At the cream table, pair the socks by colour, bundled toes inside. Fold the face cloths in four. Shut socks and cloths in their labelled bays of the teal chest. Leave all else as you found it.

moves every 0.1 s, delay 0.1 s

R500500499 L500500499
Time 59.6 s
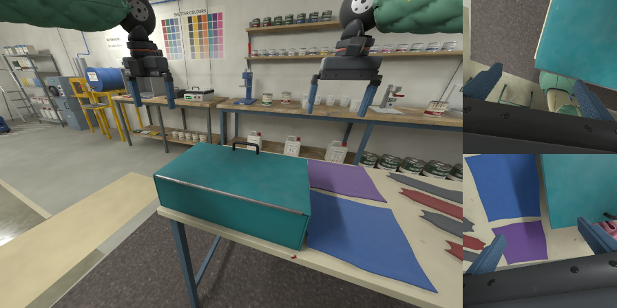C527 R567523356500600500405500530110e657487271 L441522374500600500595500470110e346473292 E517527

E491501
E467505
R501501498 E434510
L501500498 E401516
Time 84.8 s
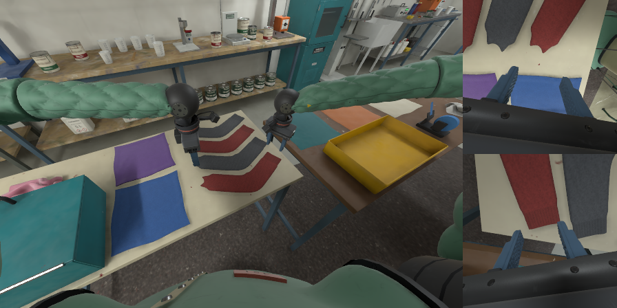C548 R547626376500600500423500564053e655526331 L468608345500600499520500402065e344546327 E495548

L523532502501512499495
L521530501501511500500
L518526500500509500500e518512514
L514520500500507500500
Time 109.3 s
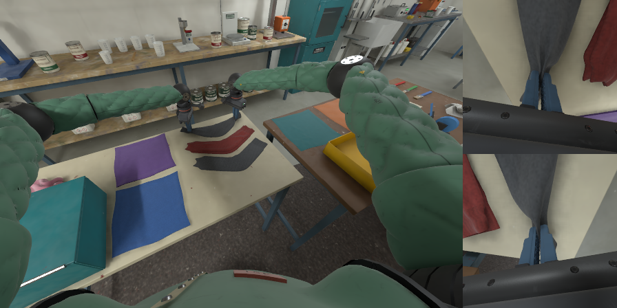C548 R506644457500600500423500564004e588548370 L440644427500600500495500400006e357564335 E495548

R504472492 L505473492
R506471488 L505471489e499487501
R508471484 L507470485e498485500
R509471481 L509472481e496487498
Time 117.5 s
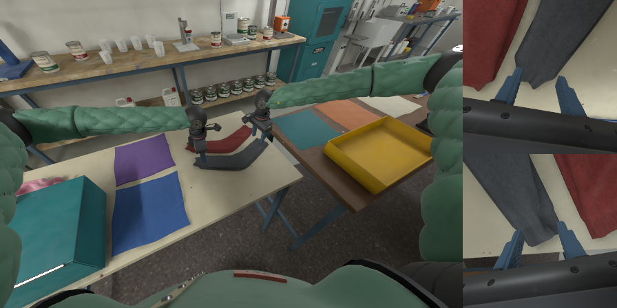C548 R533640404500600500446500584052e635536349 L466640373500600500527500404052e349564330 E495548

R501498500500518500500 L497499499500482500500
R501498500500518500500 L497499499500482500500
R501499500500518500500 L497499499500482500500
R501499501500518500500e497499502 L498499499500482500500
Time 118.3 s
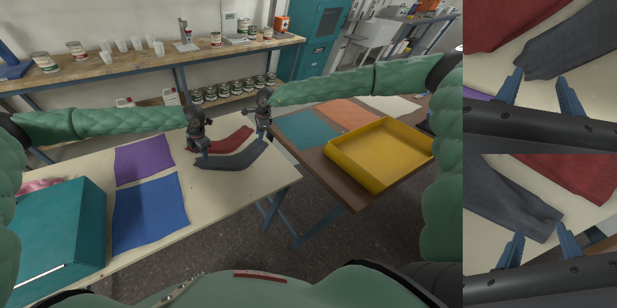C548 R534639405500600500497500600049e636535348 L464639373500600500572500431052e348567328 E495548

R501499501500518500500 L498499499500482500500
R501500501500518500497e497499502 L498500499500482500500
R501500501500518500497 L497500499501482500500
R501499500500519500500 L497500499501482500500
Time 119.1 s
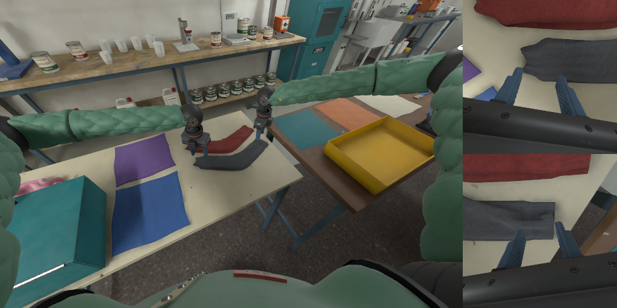C548 R535638406500600500549500587046e636535348 L462638373500600501598500478052e346568327 E495548

R501500500500511500500 L499501499500490499500
R500500500500508500500 L499501499500493500500
L500500499500496500500
hold
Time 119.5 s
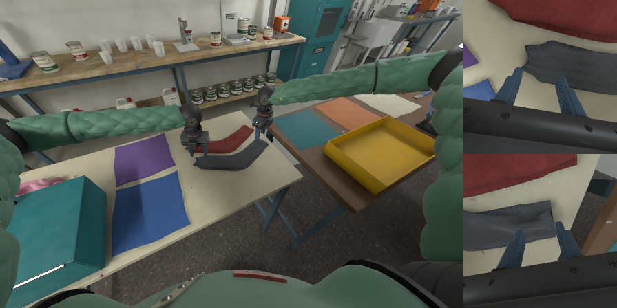C548 R536638407500600500563500578046e636534348 L461638373500600500600500494052e346569326 E495548

hold
R501502498 L499503499
R501505498499500501500 L499506500500500499500e500500500
R502509498498500501500 L498509500500500498500
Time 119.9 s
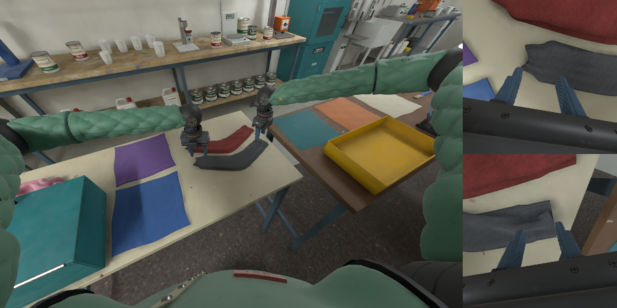C548 R536638407500600500563500577046e636534348 L461638373500600500600500495052e346569326 E495548

R504512499498500502500 L498511500500500497500
R505514498497500503500 L498515499500500496500
R505516497496500503500 L497516500500500495500
R504515498496500503500 L497515500500500495500
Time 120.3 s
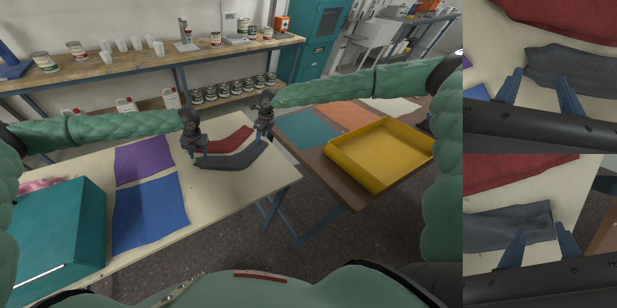C548 R537643406497600496563505577046e638538348 L461643374505600500600495495052e344572324 E495548

R503513499497500503500 L498513500500500496500
R503510498 L499510500500501497500
R502506498499500501500 L499507499
R501503499 L499504499500500499500
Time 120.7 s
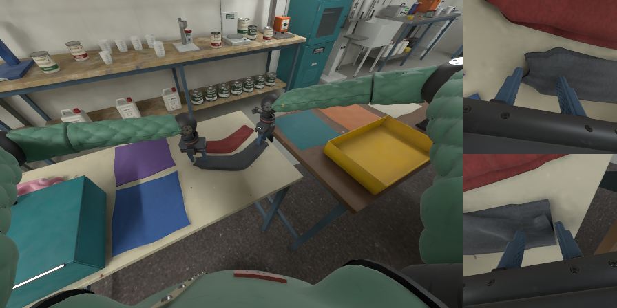C548 R539648406493599491563511577046e639542347 L460648374510599499599490495052e342575321 E495548

hold
R500501499
hold
hold
R500501499 L500501499
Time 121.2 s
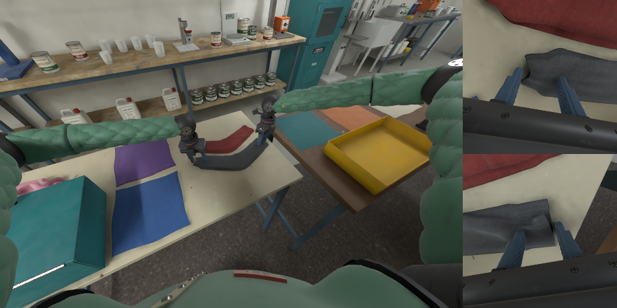C548 R539649406492599491563512577046e639543347 L460649374511599499599489495052e342576320 E495548

R500503499 L500503499
R499503499 L500504499
R499503499 L500503499
R500503499 L500503499
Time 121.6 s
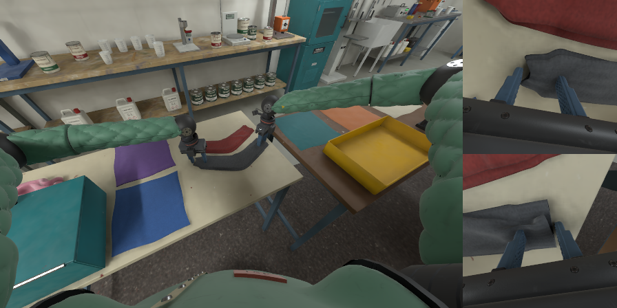C548 R539650406492599491563512577046e639543347 L460650374511599499599489495052e342576320 E495548

R500504498 L500503499
R500504498 L500503499
R499504498500500500494 L501504499500500500491
R499504497 L502503499
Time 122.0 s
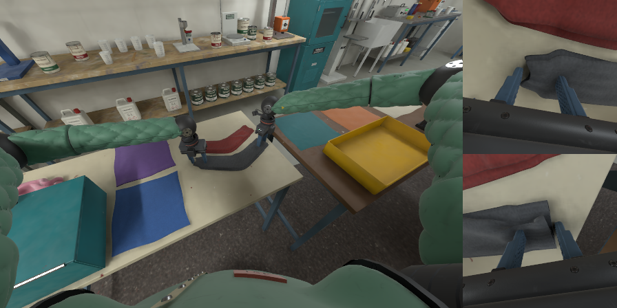C548 R539651406493599491563511577046e639544348 L460651374511599500599489495052e342577320 E495548

R498504496499500500492 L503503499500500499484
R497503496 L504503499
R497503496500500500493 L505502499500500499492
R497502495 L506502499
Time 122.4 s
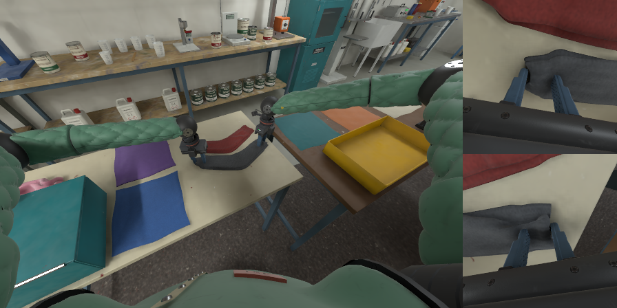C548 R538651405493599491563512577027e638544348 L461651374511599499599489495029e342577321 E495548

R498503496500500500494 L505502499500500500493
R498503496 L505502499
R498503496500501500493 L505502499500500500493
R498503495 L505502498
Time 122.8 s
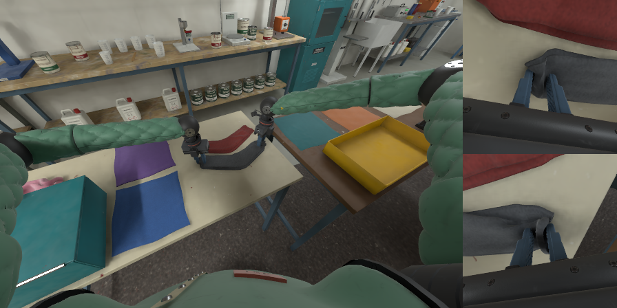C548 R537651404492599491563512577016e638544348 L463651374511599499599489495016e344578322 E495548

R498503495500500500494 L504502498500500500494
R497503495 L504502499
R498503496500500499494 L503503499500500500495
R498503496500500499494 L502502498500500500495
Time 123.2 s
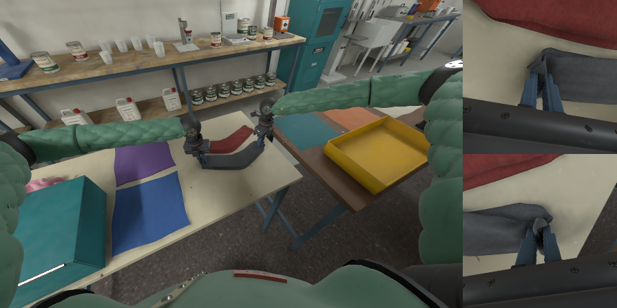C548 R536650403492599491563512577007e638544348 L465651374511599499599489495006e345578323 E495548

hold
R500503498
L500503499
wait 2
R501502498499500500500 L501500499
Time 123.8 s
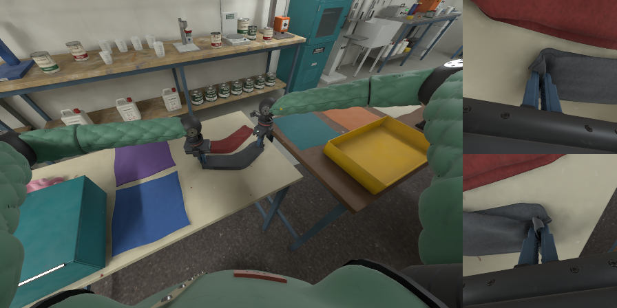C548 R536650403492599491563512577006e638544348 L465651374511599499599489495006e345578323 E495548

R501501499498500501500 L501497498
R501500499498500502500 L501492498500500501500
R500499498497500502490 L502488498501500502500
R500498498497500502500 L504485499501500503500
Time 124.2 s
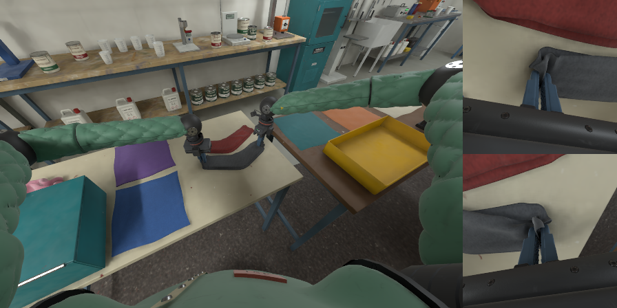C548 R536650403490599489563515576006e639544347 L465648374510599499599490495006e346577324 E495548

R500497499497500502500 L505485499500500504500
R500497499496500503500 L507485499500500504500
R500497499496501503500 L507488498500500505500
R500497499496500504500 L508489498500500507500
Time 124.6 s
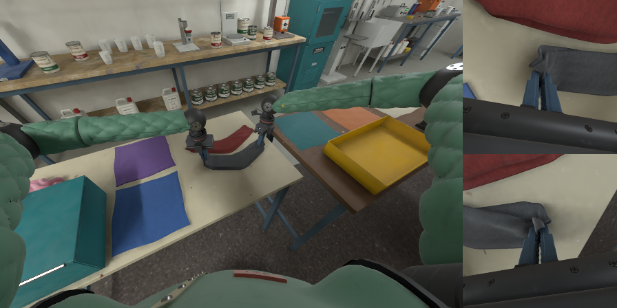C548 R536649402487598483562521575005e639545347 L468642373505600500600495495006e348574327 E495548

R499497499496500504500 L511489498501500509500
R499498498495500504500 L513490498501500510500
R499498498495500503500 L514492499500500509500e526489522
R500498498496500503500 L514494499500500509500
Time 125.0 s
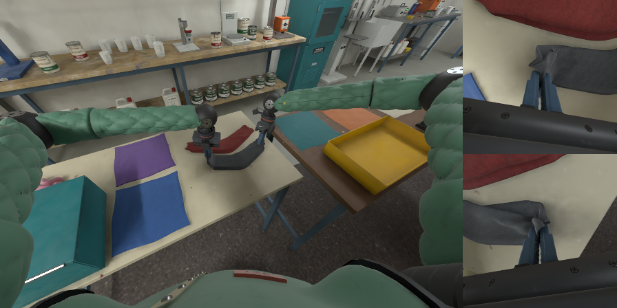C548 R536647402481596477561529574005e640547346 L472638373492600501600508495006e356570334 E495548

R499497499496500504500 L514496498501500509500
R499498498496500504500 L514499498501500510500
R499498498496500503500 L514501498501500511500
R499498499496500503500 L514502498501500510500
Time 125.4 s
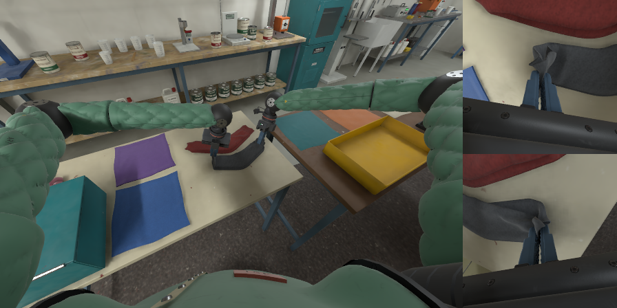C548 R536646402477593472559537572005e641549345 L479636373478598501597522495005e367567343 E495548

R499498499496500503500 L514502499501500510500e532494518
R499498498496500503500 L514503498500500510500e534484519
R498498498496500503500 L514503498500500510500e539475520
R499498499497501503500 L513504498501500510500e537472518
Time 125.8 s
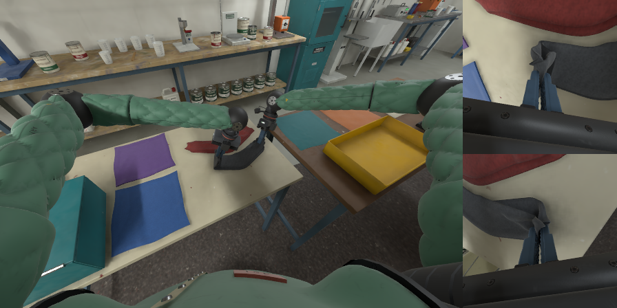C548 R536645402473590466557543569005e641551345 L485637372464593502593536495005e381563351 E495548

R499499498497500503500 L513505498501500509500e538471516
R499498498497500503500 L512507499500499509500e539473515
R497498498497500503500 L511508499500500509500e540477513
R499501498497500502500e498505502 L510510498500500508500e534489510
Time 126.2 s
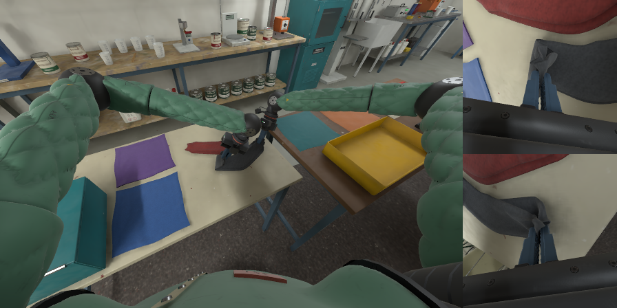C548 R535645401469587462556549567005e641552345 L490640372451587502587549496005e397550358 E495548

R498496499497500502500e496502503 L509505499501500506500e528494507
L505508498500500505500e522498505
R499499499499500501500 L504504499501500504500e519493504
R500501499499500501500 Le510498502
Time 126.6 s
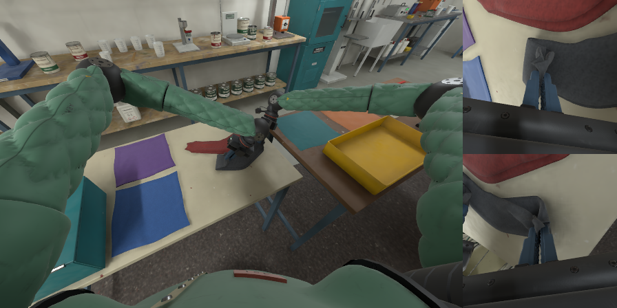C548 R535645401467585459554553565005e641554345 L494643372444583503582557496005e409547361 E495548

L500502499500500500500
hold
R498499499
hold
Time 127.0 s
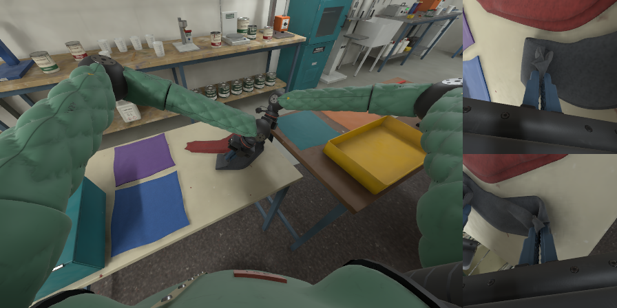C548 R535644401466584459554554565005e641554344 L494643372443582503582557496005e411545361 E495548

hold
R499500499
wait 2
L500503499500500500510
L500505499500500500521
R499500499
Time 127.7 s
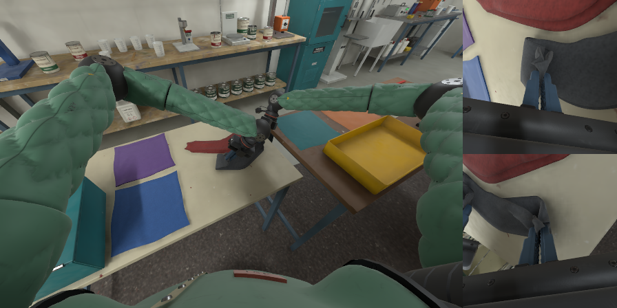C548 R535644401466584459554554565005e641554345 L494643372443582503582557496009e411546361 E495548

hold
hold
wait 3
L503498499
L507495498500500498500
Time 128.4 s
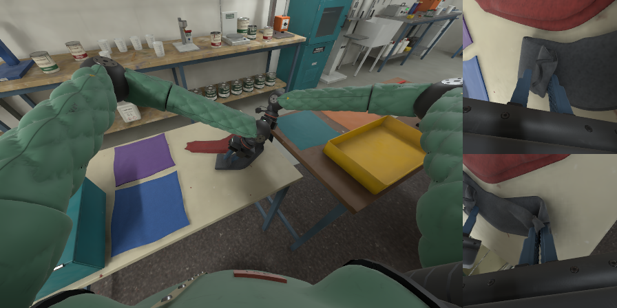C548 R535644401466584459554554565005e641554345 L494644372443582503582557496026e412546361 E495548

L512491498500500496500
L514488498500500495503e503495501
Re497500503 L514486499500500494500
L511486499500500493506e496496499
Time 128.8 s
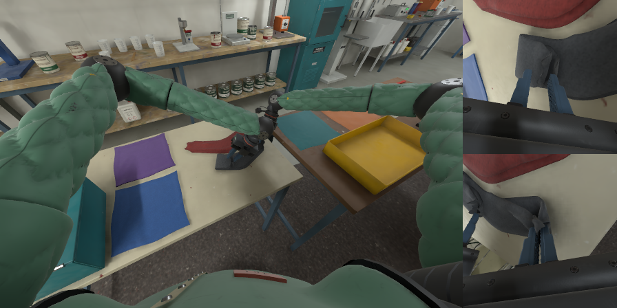C548 R535645401466584458554554565005e641554345 L499642371447585503584553496026e413546361 E495548

L506490498499500491500e486500497
L501488500500500489503e477497495
L496493499499500487500e469504493
L492493499499500486503
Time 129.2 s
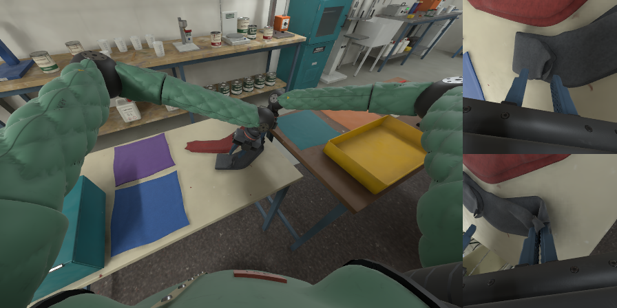C548 R534643401466584459554554565005e641553345 L502635371458591502590542495035e407543360 E495548

L489494500499500486500
L488496499500500486503
L488497500500500486500
L488500499499500486500
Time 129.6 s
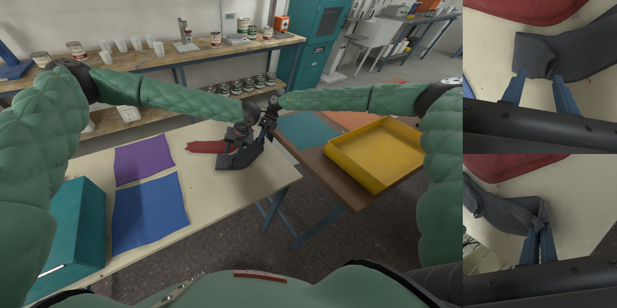C548 R535644401466584459554554565005e641553345 L499633372477597501597523495041e391546355 E495548

L488502499499500486500
L487504500500500486504
L486507500500500486500e463516480
L485508500499500487500e466515480
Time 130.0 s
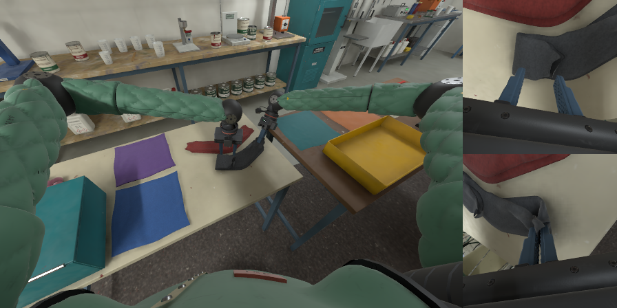C548 R535644401466584459554554565005e641553345 L494633372497600501600503495045e375552348 E495548

L485509499499500488500
L487509499499500489503
L489507500500500491500
L492506499500500494500
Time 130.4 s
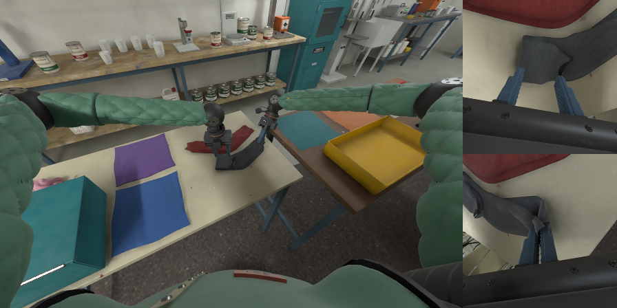C548 R535644401466584459554554565005e641553345 L488637372515599499599485495048e361558340 E495548

L496504499
L498502499500500499500
hold
hold
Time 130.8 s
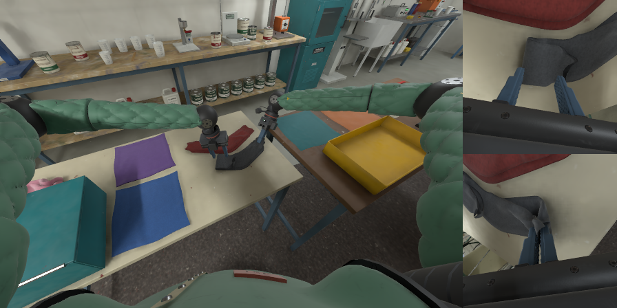C548 R535644401466584459554554565005e641553345 L486638372520598499598480495048e357561337 E495548

L500503499
L500505499
L499508499500500499500
L498510499
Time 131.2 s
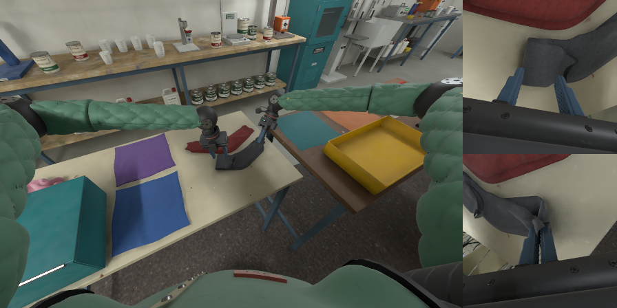C548 R535644401466584459554554565005e641553345 L486639372520598499598480495048e357561337 E495548

L498513499
L498514499
L498514498500500499500
L499512498
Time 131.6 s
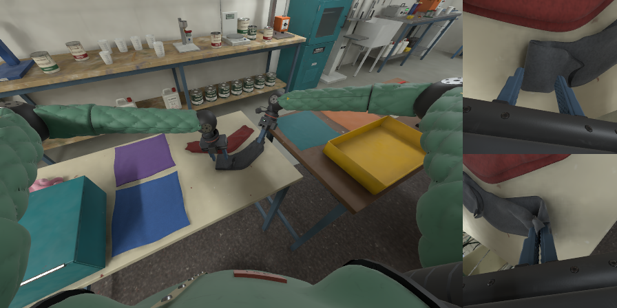C548 R535644401466584459554554565005e641553345 L486644372521598499598479495048e357564336 E495548

L499509499e502503501
L499506499
hold
hold
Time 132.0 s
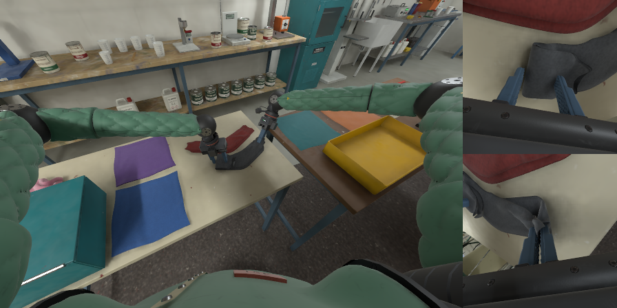C548 R535644401466584459554554565005e641553345 L485648372522598499597478495048e357566336 E495548

hold
L500501499
L500502499
L500503499
L500503499
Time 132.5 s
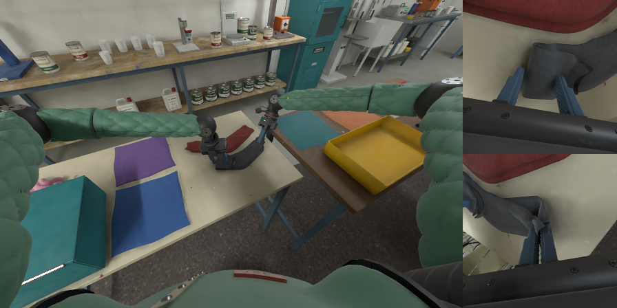C548 R535644401466584459554554565005e641553345 L486648372522598499597478495048e357566336 E495548

L500503499
L500503499
L500503499
L500503499
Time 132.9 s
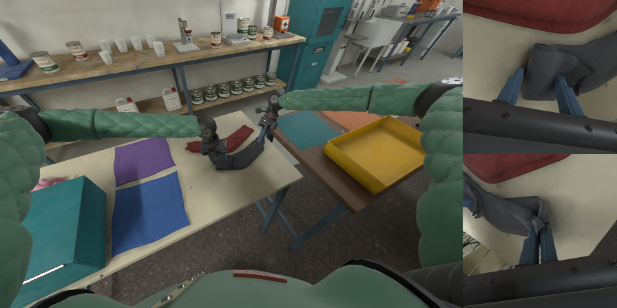C548 R535644401466584459554554565005e641553345 L486649372522598499597478495048e357567336 E495548

L501502499500499500494
L502503499
L503502499500500499487
L504502498
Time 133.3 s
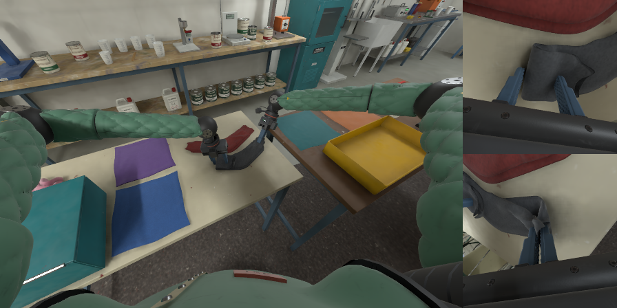C548 R535644401466584459554554565005e641553345 L486650372521598499598479496044e358567336 E495548

L504501499500500500493
L504501499500500500500
L503502499500500500494
L503502499
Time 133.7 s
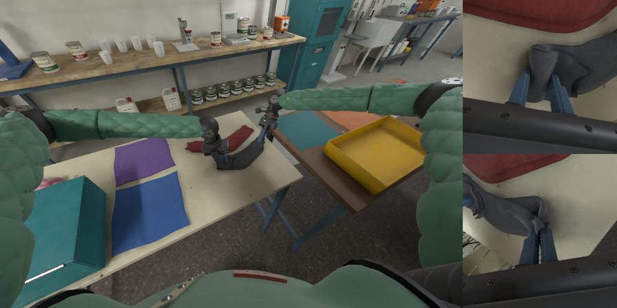C548 R535644401466584459554554565005e641553345 L488650372522598499597478495029e359568337 E495548

L503502499500500500494
L503502498
L503502498500500500493
L504502499
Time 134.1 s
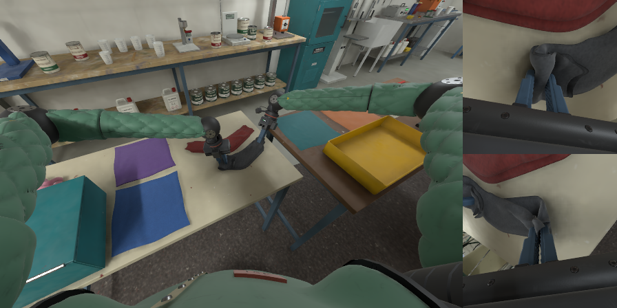C548 R535644401466584459554554565005e641553345 L489650372522598499597478495018e360568338 E495548

L502502499500500500494
L501502499500500500494
L500503499
hold
hold
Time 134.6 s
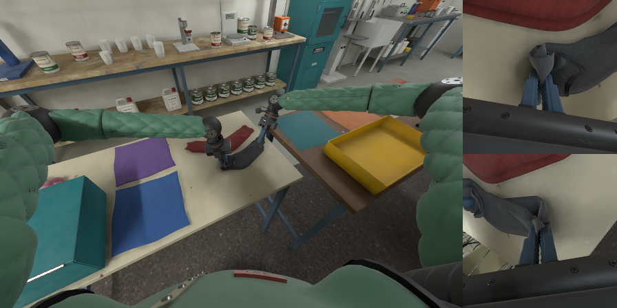C548 R535644401466584459554554565005e641553345 L491650372522598499597478495009e361568338 E495548

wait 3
R499500499 L499500499
R499500499499500501500 L500496499500499501500
R499500499498500502500 L501492500500498502500
R500500499497500503500 L502489501500497502500
R499499499496500503500 L502486502500497502500
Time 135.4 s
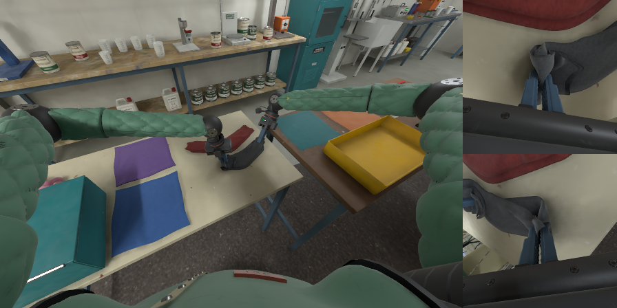C548 R535644401465583457553555564005e641554345 L491648372521598499598479497008e361567339 E495548

R499499499496500504500 L503485502501496503500
R499500499496500504500 L505486503500495504500
R500501499496500503500 L506489503500493504500
R499500499497500502500 L508490504500491504500
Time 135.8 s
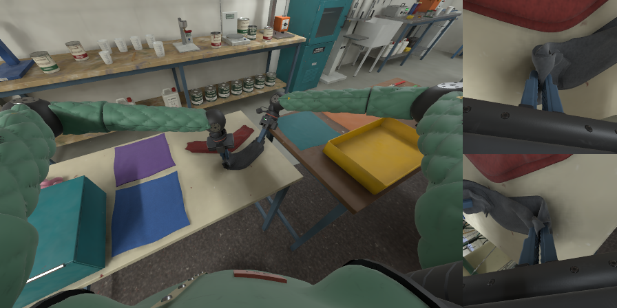C548 R535644401461579453550561561005e642556345 L493642373517599500599483503008e364564341 E495548

R499500499497500502500 L508490503499490505500e518489512
R499500499497500503500 L510491503499490505500
R499500499497500503500 L511493503499490505500
R499500499497500502500 L511495503499491505500
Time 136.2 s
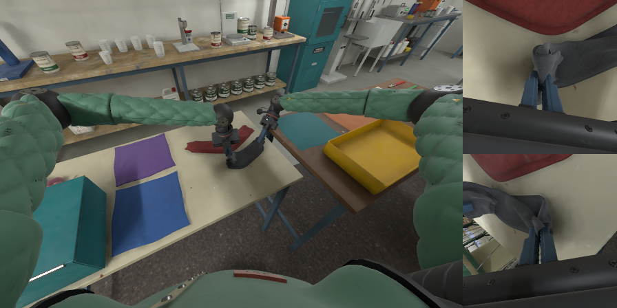C548 R535644401458575449548566558005e641559345 L496638375510600501598490516008e371559346 E495548

R499500499497500502500 L509497504499491505500
R499500499498501502500 L509499503499490505500
R500501499498501502500 L509500503499490505500
L509500503498490505500
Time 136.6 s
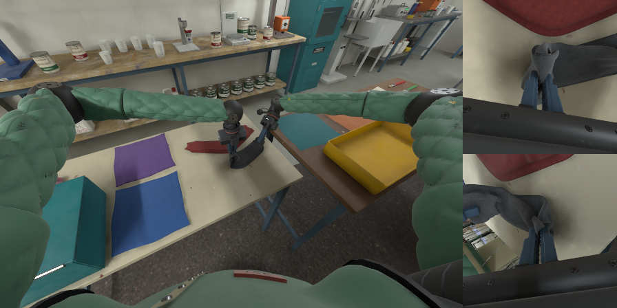C548 R534644401455572446546570555005e641560345 L501636377502600500595498530008e379558350 E495548

R499500498498499501500 L509501502498490504500
L508501503498490504500
R499500499498500501500 L508501503498490504500
L508501503498490505500
